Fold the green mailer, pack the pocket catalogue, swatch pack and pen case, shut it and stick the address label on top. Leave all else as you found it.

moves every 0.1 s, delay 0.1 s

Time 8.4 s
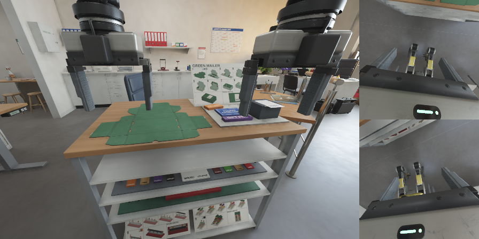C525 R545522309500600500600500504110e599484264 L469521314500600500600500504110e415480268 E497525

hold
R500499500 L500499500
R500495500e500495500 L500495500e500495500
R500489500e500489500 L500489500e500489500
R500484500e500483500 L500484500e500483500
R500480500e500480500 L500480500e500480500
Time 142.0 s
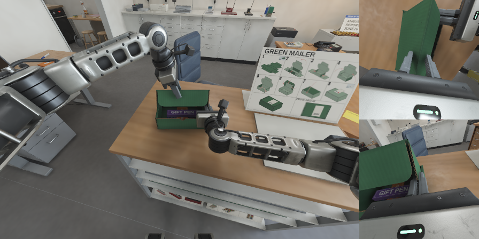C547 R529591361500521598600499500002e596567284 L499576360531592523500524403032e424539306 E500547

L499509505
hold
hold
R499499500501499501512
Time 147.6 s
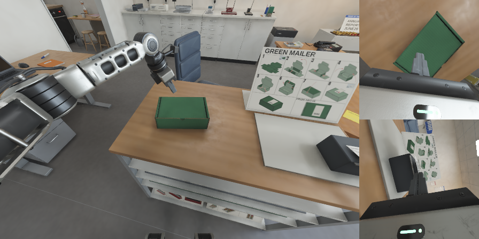C547 R649590282479500598500400500000e630525229 L494581372536591519547500412000e429541307 E500547

R489475489
R473483504500498500500
R458493520e495482489
R451499528500498500500e496489491
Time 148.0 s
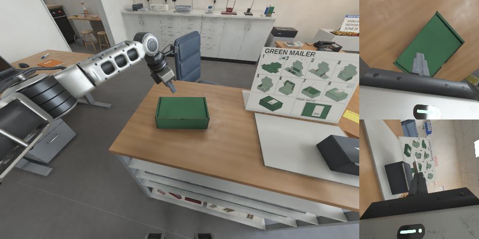C547 R640581280478500598500400500000e627512223 L494581372536591519547500412000e429541307 E500547

R450500530500497500500
R449501530500497500500
R449501530500497500500
R448501530
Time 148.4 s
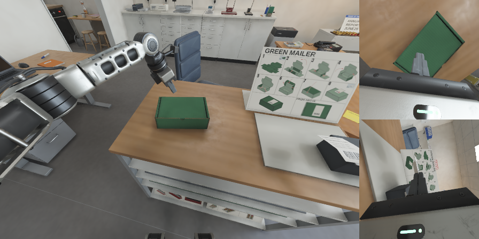C547 R621581291475500597500400500000e626511221 L494581372536591519547500412000e429541306 E500547

R448501530500498500500
R449501530500497500500
R449501530500497500500
R449501530500498500500
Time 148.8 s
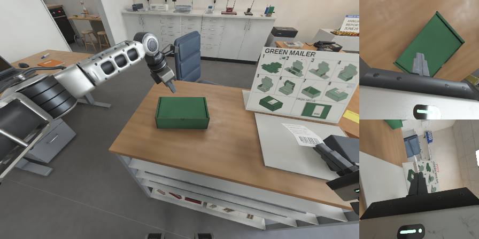C547 R599581304472500596500400500000e628516224 L494581372536591519547500412000e429541307 E500547

R449501530499498500500
R449501530499497500500
R449500529
R450500529500498500500
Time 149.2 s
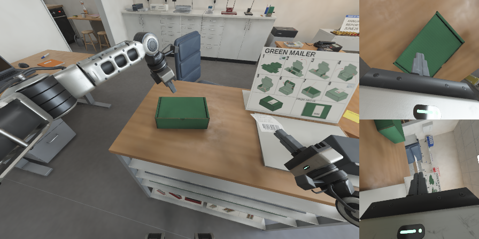C547 R573581319468500595500400500000e630532236 L494581372536591519547500412000e429541306 E500547

R449501530500498500500
R449501530500498500500e488536542
R450501530500498500500
R450501530500497499500
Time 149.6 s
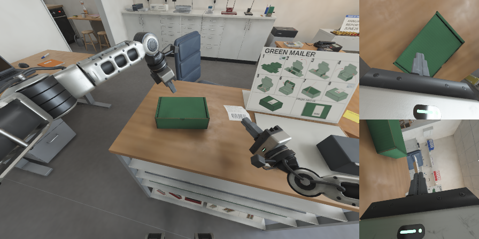C547 R551582332465499594501400500000e625548254 L494581372536591519547500412000e428541306 E500547

R450502529
R450501530500498500500
R449501530500498500500e466521542
R450501530499498500500e462516541
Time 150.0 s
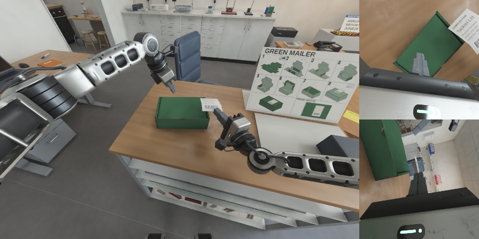C547 R528582345461499592500400499000e611560272 L494581372536591519547500412000e429541306 E500547

R454501528499498500500e463513535
R472501517
R491501506
hold
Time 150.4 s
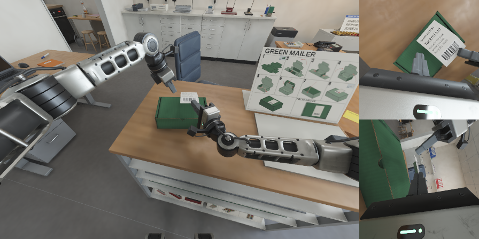C547 R512582354459500591500400500000e601564282 L494581372536591519547500412000e429541306 E500547

hold
hold
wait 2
R501501500
hold
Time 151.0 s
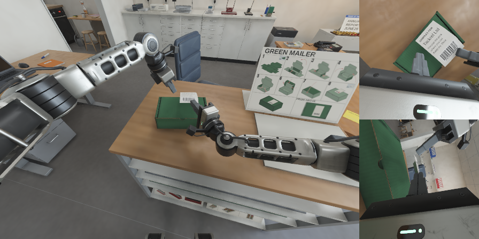C547 R513582355459500591500400500000e601564282 L494581372536591519547500412000e428541306 E500547

R501500500
hold
hold
R500510500 L520508505e519499503
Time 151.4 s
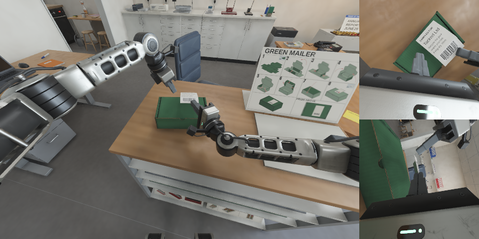C547 R513582355459500591500400500000e601564282 L494581372536591519547500412000e428541306 E500547

R499520500 L538516509500501500500e540500506
R500524501 L541520509e543502503
R499522500 L530521506500501500500
R499514499 L515522503
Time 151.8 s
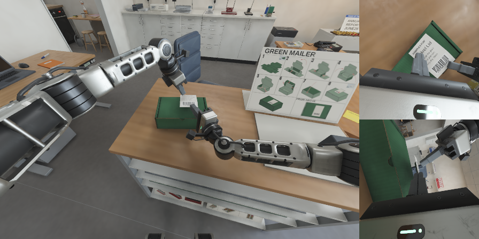C547 R513590355460500591500400500000e599568280 L507588375536591518546500411000e445542308 E500547

L505522501
L500517501501500500500
L500513500
hold
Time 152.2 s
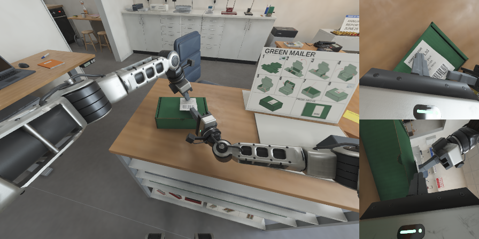C547 R513593355459500591500400500000e599569280 L510596376536591518546500411000e447545307 E500547

R500500500500499500514 L500505500
R500499500
R500499501500500500500 L500505500
hold
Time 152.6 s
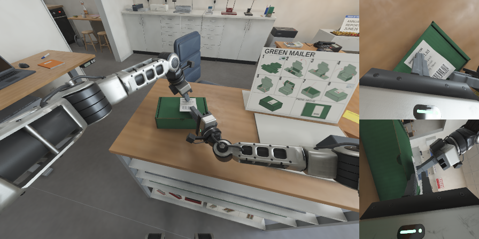C547 R513592355459500591500400500014e599568281 L510596376536591519546500411000e447545308 E500547

hold
hold
hold
R500500501
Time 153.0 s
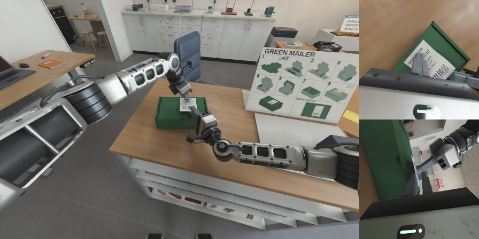C547 R513592355459500591500400500014e599568281 L510596376536591519546500411000e447545308 E500547

hold
hold
R502500496
R505500489
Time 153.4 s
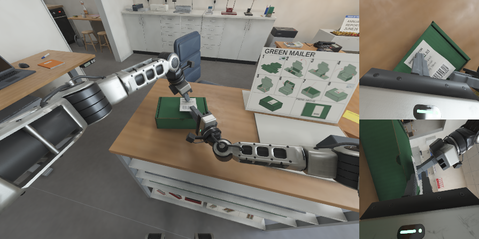C547 R513592354459500591500400500014e599568280 L510596376537591519546500411000e447545307 E500547

R509501482
R512498477500500500514 L500504500
R517488479 L500499497
R522477481500500500525e525480486 L500494492
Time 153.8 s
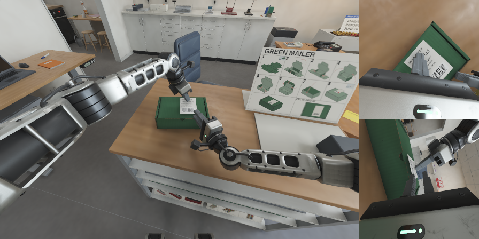C547 R517591346459500591500400500028e603568276 L510596376536591519546500411000e447545307 E500547

R526470482 L500493481
R527467482500500500516 L499498473
R526467483 L499506480
R524469485 L500509493
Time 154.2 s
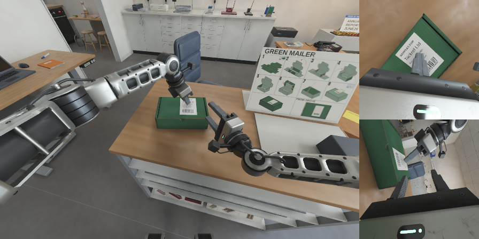C547 R530576337459501591500400500060e618555266 L510596367536591519546500411000e438548307 E500547

R515481491 L500507499
R505493497 L500502499
L500498495
L500494490
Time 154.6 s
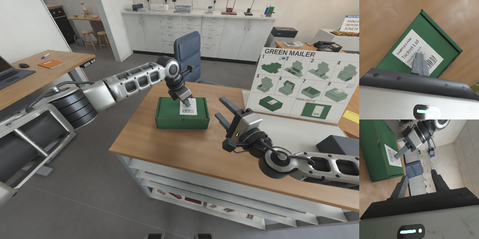C547 R533571335459500591500400500060e621551261 L510596366536591519546500411000e437548306 E500547

L500494481e485497499
L499499475
L500506482
L500510493
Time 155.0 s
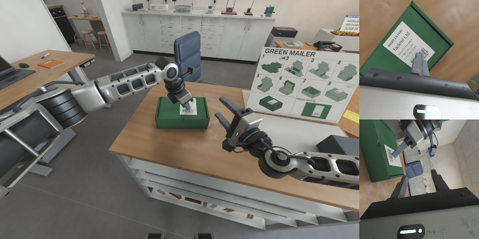C547 R533571335459500591500400500060e621551261 L510595358536591519546500411000e432548306 E500547

L500507499
hold
hold
L495486499
L488471498499500500515
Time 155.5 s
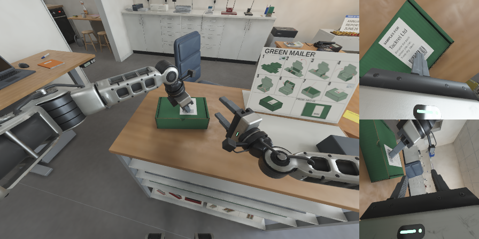C547 R533571335459500591500400500060e621551261 L509597357536591519546500411000e430548305 E500547

L472468497500500500500
L455476494500500500516
R500500500 L446481494e455489486
L445482493500500500515e455489482
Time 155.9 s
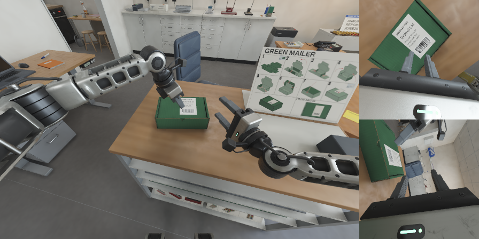C547 R533571335459500591500400500060e621551261 L495584355536591519546500411031e415543301 E500547

L445483493
L445483493499501500514
L445483494
L449483494
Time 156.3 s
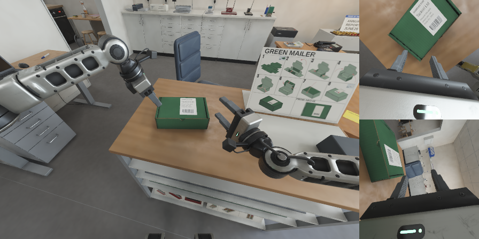C547 R533571335459500591500400500060e621551261 L474578353536591519546500411060e401541294 E500547

L468490496
L489497499
hold
hold
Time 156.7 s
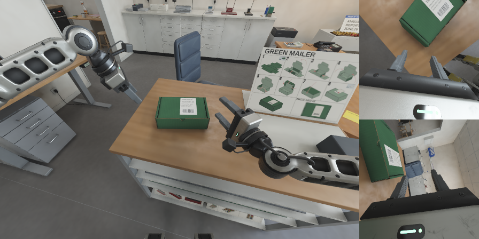C547 R533571335459500591500400500060e621551261 L459573351537591518545500411060e393539288 E500547

hold
hold
hold
hold
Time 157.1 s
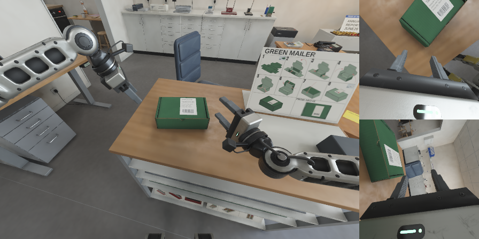C547 R533571335459500591500400500060e621551261 L459573351536591518545500411060e393539288 E500547

hold
hold
hold
hold
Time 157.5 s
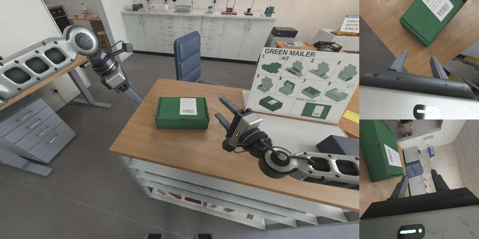C547 R533571335459500591500400500060e621551261 L459573351536591518545500411060e393539288 E500547

done
